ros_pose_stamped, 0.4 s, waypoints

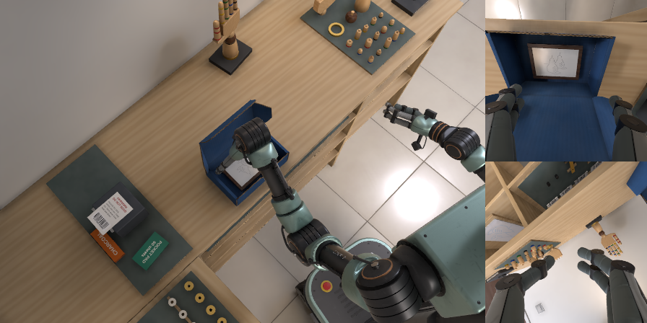R 463 -235 143, 91 13 -40, 9 88 48, 34, tips 0 -26 146, 12 25 147, -12 25 147. L 591 256 150, 25 5 -97, -17 98 0, 126, tips 0 75 145, 12 -74 146, -12 -73 147. Base. Camera 140 517 1402, 32 -19 -93, -54 -84 -1
right_pose: {position: {x: 0.4628, y: -0.2346, z: 0.1434}, orientation: {x: 0.169, y: 0.821, z: 0.183, w: 0.514}}
right_gripper: {position: 0.0340}
right_thumb: {thumb_x: 0.0000, thumb_y: -0.0260, thumb_z: 0.1456}
right_index: {index_x: 0.0115, index_y: 0.0252, index_z: 0.1465}
right_middle: {middle_x: -0.0115, middle_y: 0.0248, middle_z: 0.1468}
left_pose: {position: {x: 0.5913, y: 0.2565, z: 0.1500}, orientation: {x: -0.087, y: 0.988, z: 0.013, w: 0.126}}
left_gripper: {position: 0.1261}
left_thumb: {thumb_x: 0.0000, thumb_y: 0.0751, thumb_z: 0.1453}
left_index: {index_x: 0.0115, index_y: -0.0741, index_z: 0.1463}
left_middle: {middle_x: -0.0115, middle_y: -0.0727, middle_z: 0.1468}
base: {forward: 0.0000, left: 0.0000, turn_left: 0.000}

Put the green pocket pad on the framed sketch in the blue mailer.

right_pose: {position: {x: 0.4625, y: -0.2331, z: 0.1439}, orientation: {x: 0.169, y: 0.821, z: 0.182, w: 0.514}}
right_gripper: {position: 0.0343}
right_index: {index_x: 0.0115, index_y: 0.0255, index_z: 0.1466}
right_middle: {middle_x: -0.0115, middle_y: 0.0257, middle_z: 0.1465}
left_pose: {position: {x: 0.5587, y: 0.3989, z: 0.1442}, orientation: {x: -0.068, y: 0.992, z: 0.033, w: 0.098}}
left_thumb: {thumb_x: 0.0000, thumb_y: 0.0741, thumb_z: 0.1453}
left_index: {index_x: 0.0115, index_y: -0.0721, index_z: 0.1463}
left_middle: {middle_x: -0.0115, middle_y: -0.0731, middle_z: 0.1470}
